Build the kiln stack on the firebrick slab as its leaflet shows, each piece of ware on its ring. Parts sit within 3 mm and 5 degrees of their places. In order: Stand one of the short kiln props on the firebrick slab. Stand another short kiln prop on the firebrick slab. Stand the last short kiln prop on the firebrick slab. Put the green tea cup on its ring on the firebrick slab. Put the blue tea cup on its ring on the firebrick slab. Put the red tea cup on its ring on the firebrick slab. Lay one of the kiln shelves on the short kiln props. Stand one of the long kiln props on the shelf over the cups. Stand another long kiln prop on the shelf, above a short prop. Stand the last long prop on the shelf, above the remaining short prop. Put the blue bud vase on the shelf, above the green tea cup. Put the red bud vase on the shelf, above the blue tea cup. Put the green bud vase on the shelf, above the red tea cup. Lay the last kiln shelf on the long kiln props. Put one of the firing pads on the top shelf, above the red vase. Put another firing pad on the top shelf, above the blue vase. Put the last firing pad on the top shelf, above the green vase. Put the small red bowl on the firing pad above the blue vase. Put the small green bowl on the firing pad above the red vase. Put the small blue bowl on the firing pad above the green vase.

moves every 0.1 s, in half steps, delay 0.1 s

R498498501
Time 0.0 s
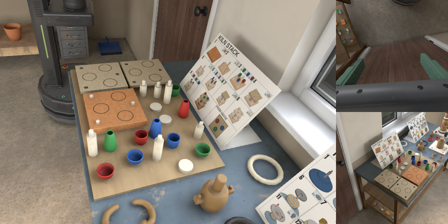C542 R473621654500600500475500597110e394521676

B499498500
B497494500
B494489500
B490482500
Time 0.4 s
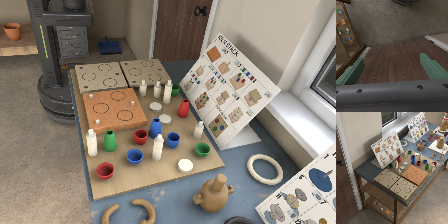C542 R473621652500600500475500597110e393521675

B487476500
B484471500
B482466500
B479461500
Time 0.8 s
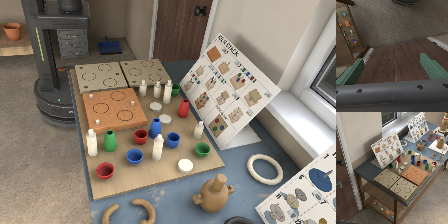C542 R470621640500600500475500597110e391521664

B476457500
B474453500
B472449500
B470446500
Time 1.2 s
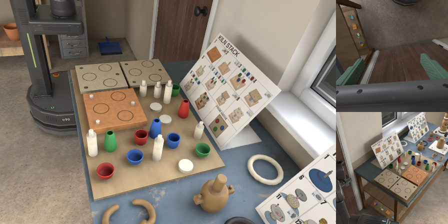C542 R464621618500600500475500597110e385521643

B469443501
B468440501
B467438500
B466437500
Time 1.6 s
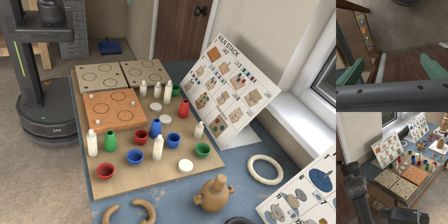C542 R457621590500600500475500597110e379521616

B465437500
B465437500
B465437500
B466438500
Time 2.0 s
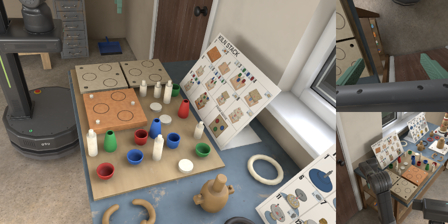C542 R450621559500600500475500597110e371521585

B467439500
R498500501 B468441500
B469444500
B471447500
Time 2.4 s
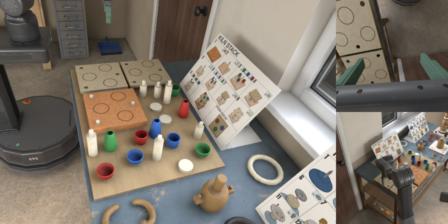C542 R442621530500600500475499597110e364521556

B473450500
B475454500
B477458500
B480463501
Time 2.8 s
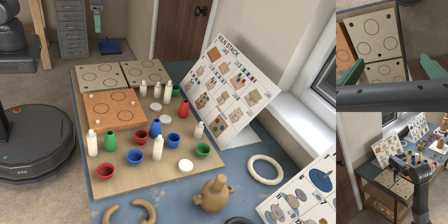C542 R436621506500600501475499597110e358521531

B483468501
B485473500
B488478499
B491484500
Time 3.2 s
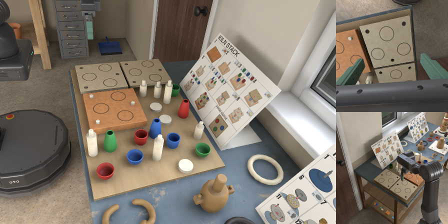C542 R433621492500600500475499597110e354521515

B495490500
hold
B500496500
B501491500
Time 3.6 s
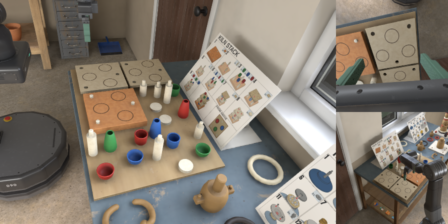C542 R432621488500600500475499597110e352521510

B502483500
B504475500
B505468500
B505462500
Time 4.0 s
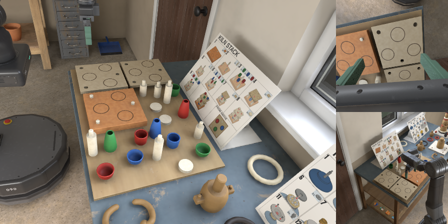C542 R435621480500600500475500597110e355521503

B506456500
B507450501
B507445501
B508441500
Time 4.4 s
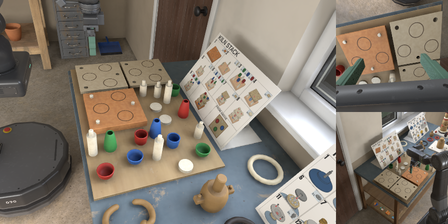C542 R443621461500600500475500597110e362521486

B509438500
B509435500
B509432500
B510430500
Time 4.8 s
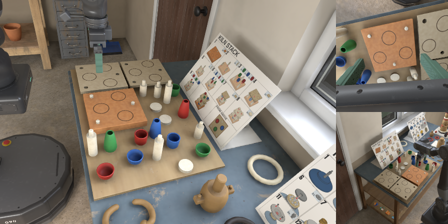C542 R454621435500600500475500597110e373521461

B510429500
B510429500
B510431500
B509432500
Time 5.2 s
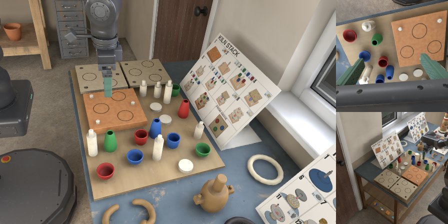C542 R466621406500600500475500597110e385521432

B509434500
B509437500
B508442500
B507446501
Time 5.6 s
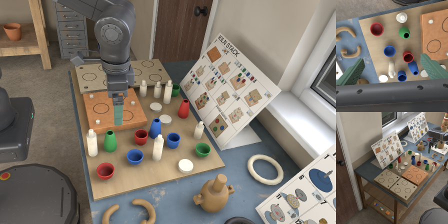C542 R477621380500600501475499597110e396521405

B507451501
B506456500
B505462499
B504469500
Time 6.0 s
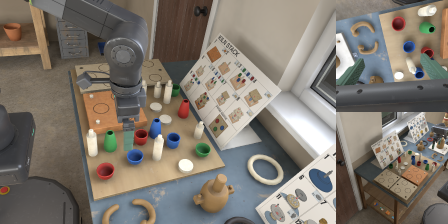C542 R485621360500600500475499597110e405521384

B504476500
B503483500
B501491500
hold
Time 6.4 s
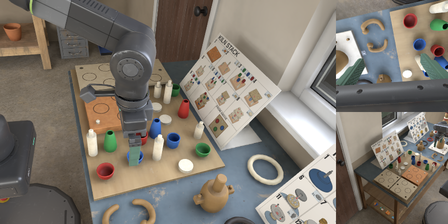C542 R489621351500600501475499597110e409521374

hold
hold
hold
R500502512
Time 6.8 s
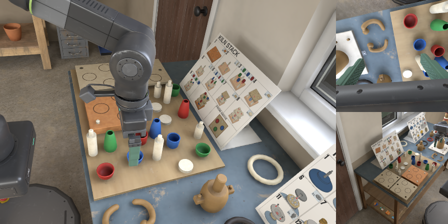C542 R489621352500600500475500597110e409521373

R503506528
R505510553
R509516574500502500500
R510520592500506500500
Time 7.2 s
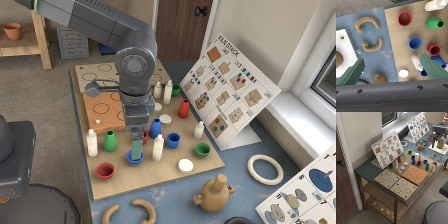C542 R490623360500600500475500597110e410521375

R513524601500508500500
R514524606502510499500
R514524606502512499500
R514524606502512499500
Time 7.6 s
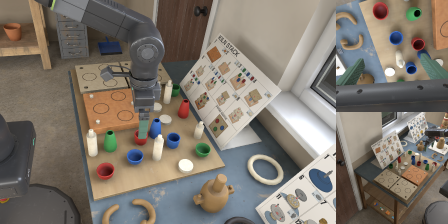C542 R493629382500600500481500598110e413522381

R514524606500512500460
R514524606500512500460
R514524606502512499460
R514524606502512499460
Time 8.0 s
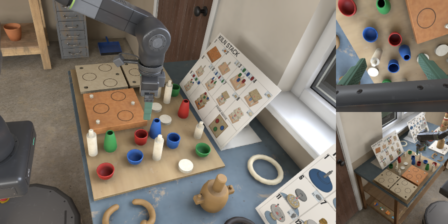C542 R497634405499600499491500600091e419525391

R514524606502512499464
R513524604502510499500
R514524603502510499500
R514524603502512499500
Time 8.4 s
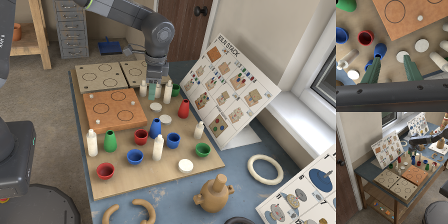C542 R500640428500600500499500600044e425530402

R513524604502512499500
R513524604502512499500
R513524604501512502500
R512526600501508502500
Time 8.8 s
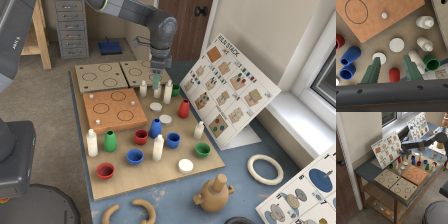C542 R503645451500600500509500600044e431538415

R514528594502506499500
R511530577
R506530557502502499500
R502524531
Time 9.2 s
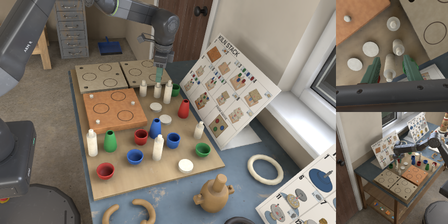C542 R506652471499600500513500599044e436549427

R502518511
R501508502
R499502498
hold
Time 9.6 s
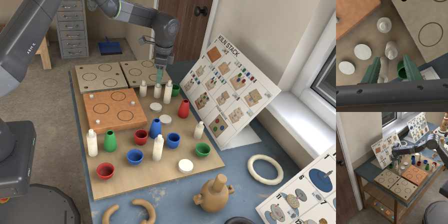C542 R507656474500600500513500599044e438552431

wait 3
R498496497
hold
R498496497
hold
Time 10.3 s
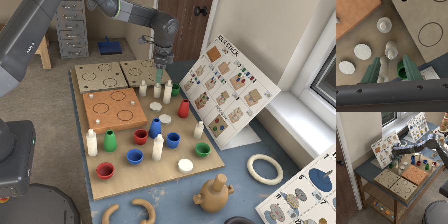C542 R507655474500600500513500599044e438552430

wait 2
R498506497
R498518497
R499536498
R499548498
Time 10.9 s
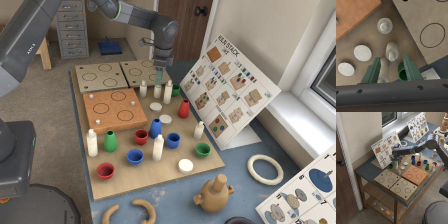C542 R507658473500600500513500599044e438553431

R496550498
R496542498
R499530498
R499516498
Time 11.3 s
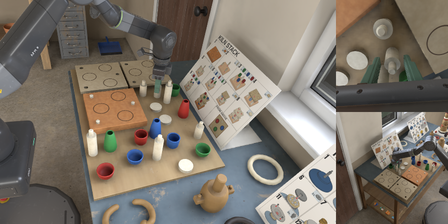C542 R506669473500600500513500599044e441557433

R499506498
hold
hold
R499498498500500500479
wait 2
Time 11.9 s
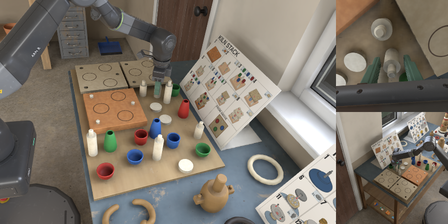C542 R506670473500600500513500599044e441558434

hold
hold
hold
R498496497
R498486497500500500494
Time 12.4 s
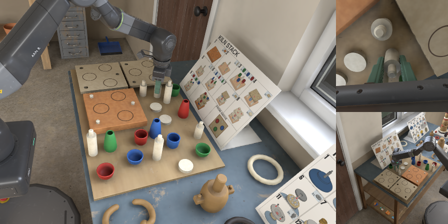C542 R506670473500600500513500599029e441558434

R499470498
R499442498
R496420498
R484414493
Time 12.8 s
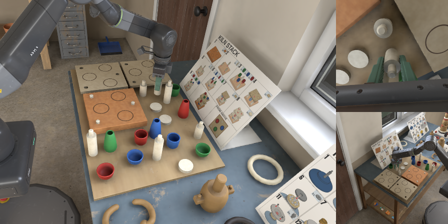C542 R506664473500600500513500599029e440555432

R469422486
R443442478
R418464472
R403486465
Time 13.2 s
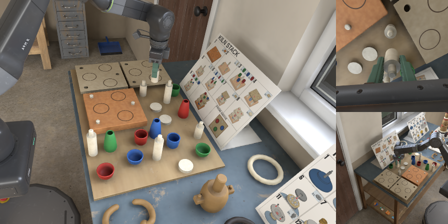C542 R500648471500600500513500599029e431545427

R397502463
R396514461
R394518462
R394516462
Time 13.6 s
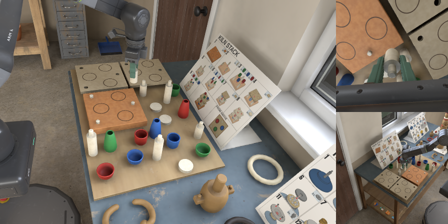C542 R478648464500600500513500599029e418534420

R397516463
R397518463
R403520465
R417520470
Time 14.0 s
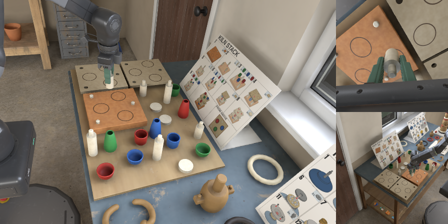C542 R455652456500600500513500599029e406527414

R437520477
R461520486
R483518494
R496510498
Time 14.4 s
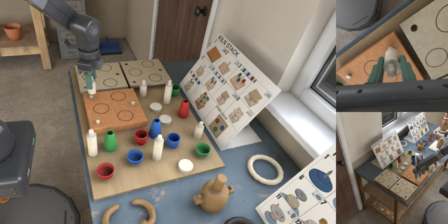C542 R441657451500600500513500599029e400525412

hold
hold
hold
R499502498
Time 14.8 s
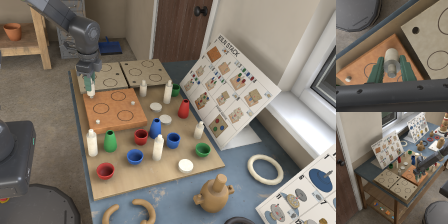C542 R440659451500600500513500599029e401526413

R501506497
R501508497
R499510498
R499512498
